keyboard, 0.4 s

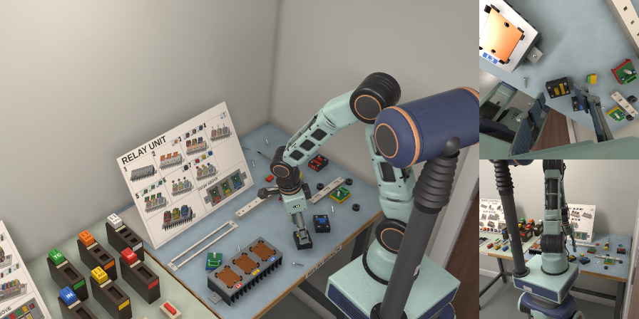R 228 1317 1218, 25 97 5, -19 0 98, 70. Base. Camera 1382, 2 65 76, 100 -4 0

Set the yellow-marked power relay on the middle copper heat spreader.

> d6 f35 s1 l1
